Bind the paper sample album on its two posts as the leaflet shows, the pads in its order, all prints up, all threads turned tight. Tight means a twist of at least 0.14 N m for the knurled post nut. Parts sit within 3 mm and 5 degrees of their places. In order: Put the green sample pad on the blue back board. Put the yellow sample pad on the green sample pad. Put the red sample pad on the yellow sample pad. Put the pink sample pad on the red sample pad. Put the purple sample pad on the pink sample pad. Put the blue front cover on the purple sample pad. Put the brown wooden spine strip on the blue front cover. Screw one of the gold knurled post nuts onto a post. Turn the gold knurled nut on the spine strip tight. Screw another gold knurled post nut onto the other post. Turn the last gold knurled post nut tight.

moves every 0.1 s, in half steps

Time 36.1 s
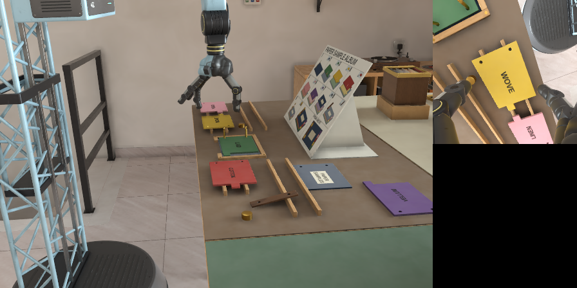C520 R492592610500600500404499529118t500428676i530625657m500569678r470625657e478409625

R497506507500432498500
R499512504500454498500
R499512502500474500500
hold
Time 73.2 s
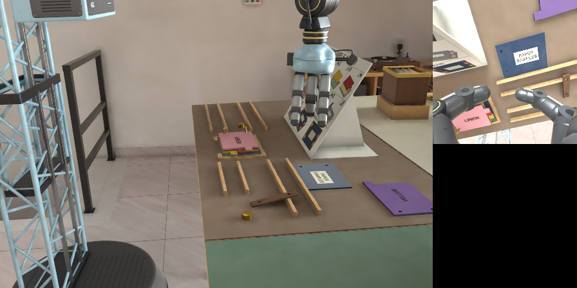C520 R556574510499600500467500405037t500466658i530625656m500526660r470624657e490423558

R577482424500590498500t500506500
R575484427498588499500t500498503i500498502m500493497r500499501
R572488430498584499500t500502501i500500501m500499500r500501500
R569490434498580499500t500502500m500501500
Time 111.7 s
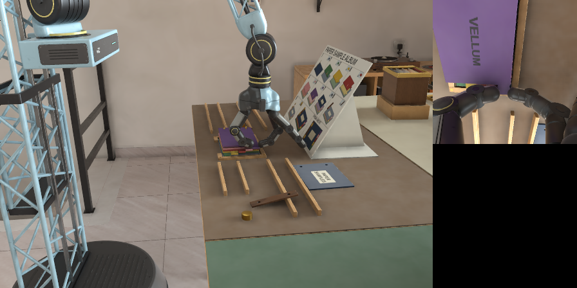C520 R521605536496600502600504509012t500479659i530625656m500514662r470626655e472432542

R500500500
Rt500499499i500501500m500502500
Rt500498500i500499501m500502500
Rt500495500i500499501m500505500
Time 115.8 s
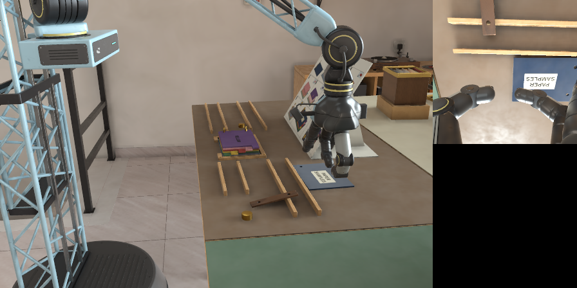C520 R559597473500600500494500600031t500472658i530620661m500526661r470623659e463469499

Ri500486511r500485511
Ri500488508r500485511
Ri500490507r500484509
Ri500496502r500484509
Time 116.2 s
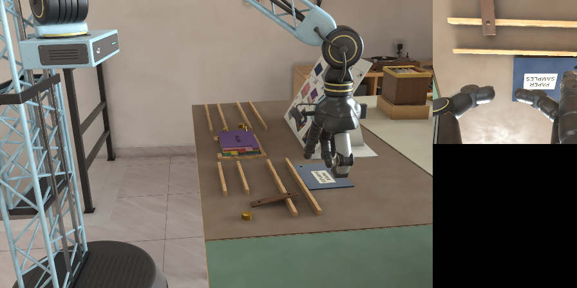C520 R559597473500600500494500600031t500472658i530604673m500526661r470602673e463469499

Ri500502499
Rr500491504
hold
Ri500502499
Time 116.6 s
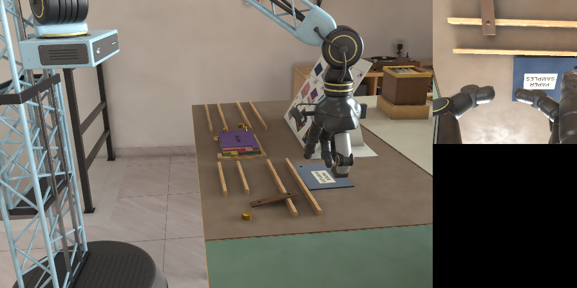C520 R559597473500600500494500600031t500472658i530605672m500526661r470591678e463469499

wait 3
Ri500503498
hold
hold
Ri500500499
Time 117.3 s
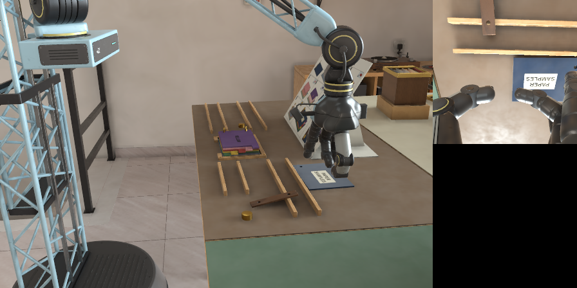C520 R559597473500600500494500600031t500472658i530608670m500526661r470591678e463469499

hold
Ri500498501
Ri500493503
Ri500492504
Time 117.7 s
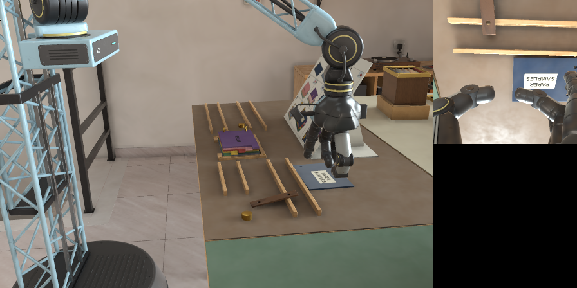C520 R559597473500600500494500600031t500472658i530605671m500526661r470591678e463469499

hold
Ri500493503
Ri500494502
Ri500494503
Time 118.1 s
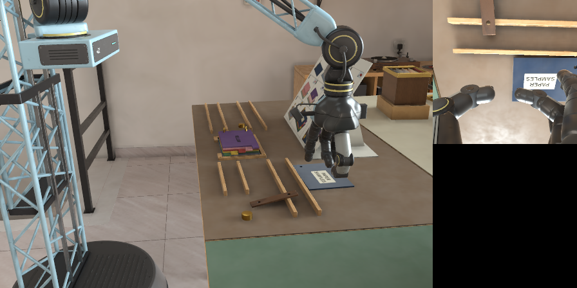C520 R559597473500600500494500600031t500472658i530595676m500526661r470591678e463469499

Ri500495503
hold
hold
Ri500499500
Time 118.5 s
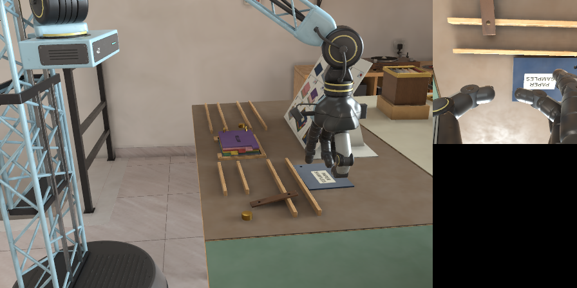C520 R559597473500600500494500600031t500472658i530590678m500526661r470591678e463469499

hold
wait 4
R505508503500498500500
R510516506500494500500
R512524507500494500500
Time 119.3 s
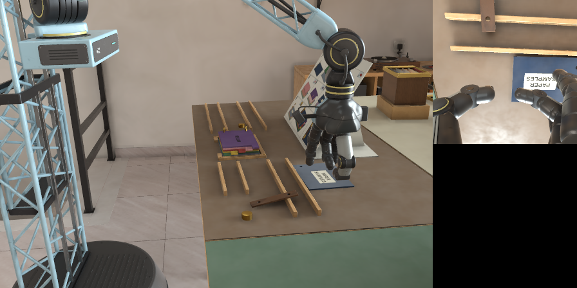C520 R560599473500600500492500600031t500472658i530590678m500526661r470591678e464471499

R510526506500494500500
R505528503
R500530502
R500526500
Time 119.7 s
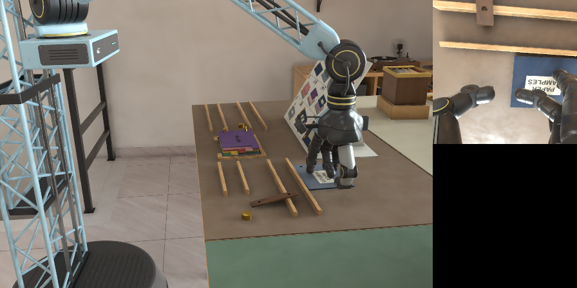C520 R561605474500600500490500599031t500472658i530590678m500526661r470591678e466475499

R500518500
R500510500
hold
Ri500499501
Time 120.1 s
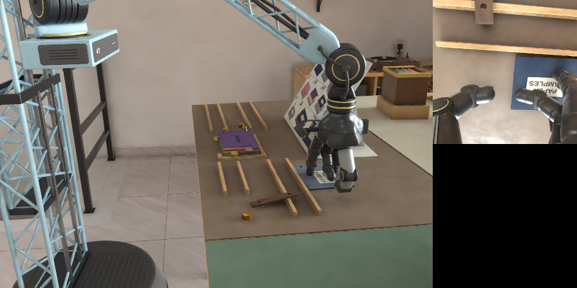C520 R561606474500600501490499599031t500472658i530591678m500526661r470591678e466477499

Ri500498501r500498501
R502504501r500497501
R516504498i500497501r500496501
R534506496
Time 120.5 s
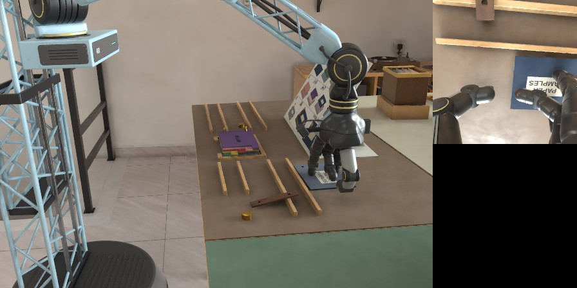C520 R563606474500600502490498599031t500472658i530590678m500526661r470590678e467478499

R546506495
R552504494
R548504493
R540506495
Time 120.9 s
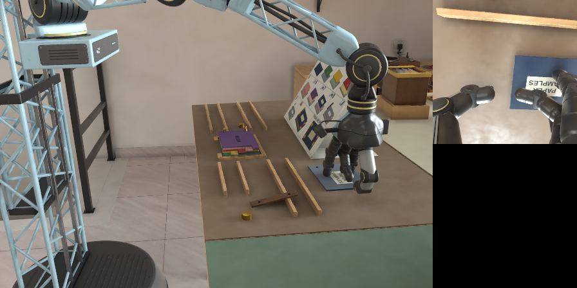C520 R573606472499600502489498599031t500472658i530590678m500526661r470590678e473488504

R524504498i500501500r500502500
R510502500r500500501
R504490499r500499502
R502476501i500499500
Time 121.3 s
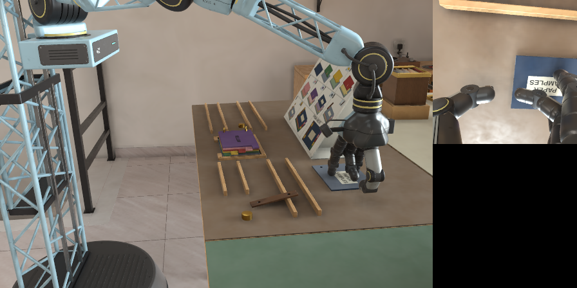C520 R575605472500600501490499599031t500472658i530592678m500526661r470591679e474491506

R502466501i500498500r500497501
R502468500i500499500r500499500
R500482500r500501499
hold
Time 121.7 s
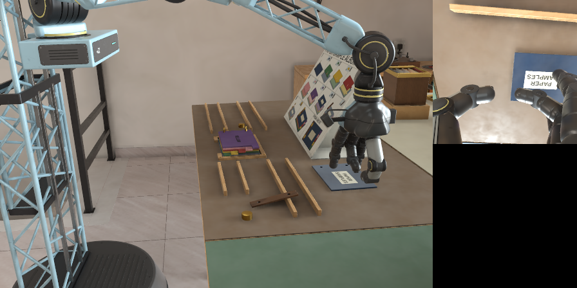C520 R575600472500600500490500599031t500472658i530590678m500526661r470590679e474486506

hold
hold
R497484503500510500500t500497500i500527485m500503500r500531482
R494472510502522500500t500493500m500507500e492472494
R490470519504542499500t500493500e490464492
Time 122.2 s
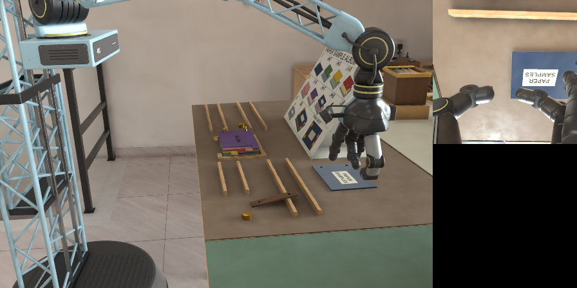C520 R575597473500600500497500600036t500470658i530610668m500529661r470613667e473483506

R486486528506558501500i500514489r500511491e487462499
R485492532506566499500t500497500i500510492r500506495e491458498
R484494535506568499500
R483492533505570497500r500502498
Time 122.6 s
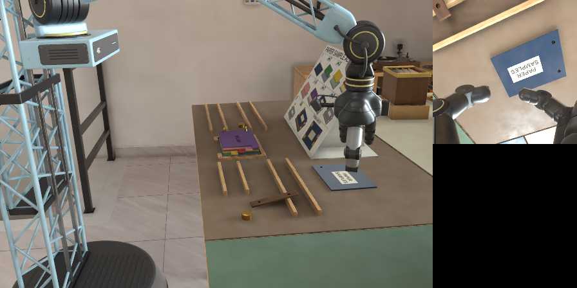C520 R572595479502600504540496591045t500465658i530625657m500533661r470624657e471474505

R483496533505570497500
R483498533505568497500
R481498533505568497500r500503497
R483500533505568495500
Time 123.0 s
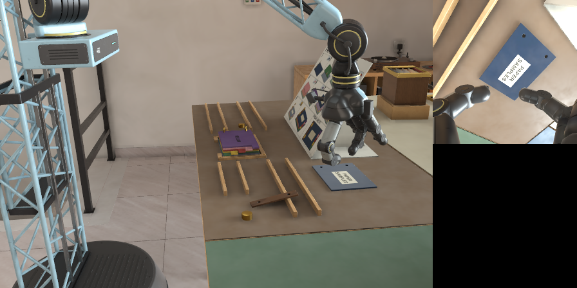C520 R569595486507600505579491560045t500464658i530625657m500533661r470622660e469464508

R484502535503568495500
R484510535503566495500
R485518532503562495500
R489530521501540496500
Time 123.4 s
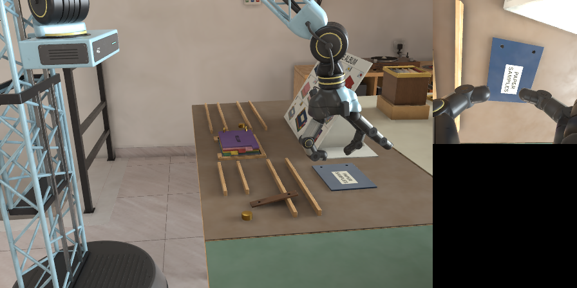C520 R566597493513599502598487517045t500464658i530625657m500533661r470622659e471455515

R494534510500518498500
R499524502
R500510500
hold
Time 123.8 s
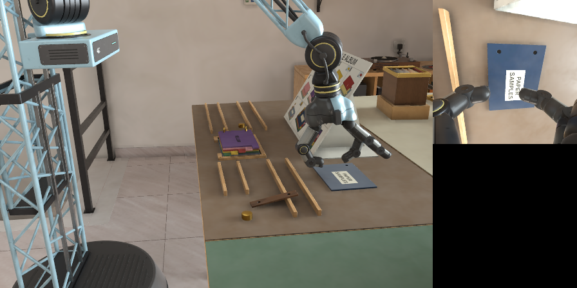C520 R565602494514599501599486509045t500464658i530625657m500533661r470622659e472456516

hold
Ri500491508r500496503
Ri500485512r500490508
Ri500485511
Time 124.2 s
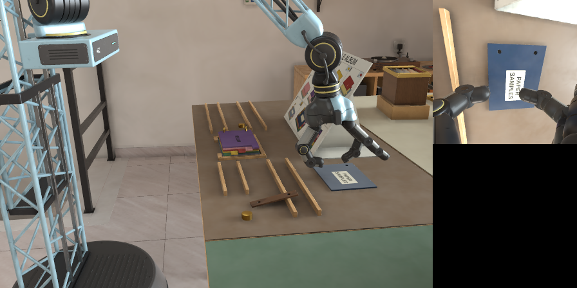C520 R565602494514599501599486509045t500464658i530618663m500533661r470616665e472456516

Ri500490507
Ri500491505
Ri500491505
Ri500492504
